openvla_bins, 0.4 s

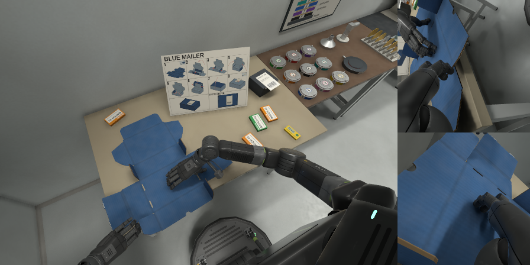R -47 208 908, -3 51 86, -88 39 -26, 96, tips 15 -37 105, 21 130 107, 4 131 108, -13 131 105, -31 125 83. L -296 398 742, -31 19 93, -80 48 -37, 96, tips 15 36 106, 21 -130 106, 4 -130 108, -13 -131 104, -31 -125 83. Base. Camera 885, 1 -51 -86

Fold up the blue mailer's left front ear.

128 129 130 128 128 128 255 128 128 128 128 128 128 128 128 128 128 128 128 128 128 128 133 126 127 131 126 125 255 128 128 128 128 128 128 128 128 128 128 128 128 128 128 128 128 128 128
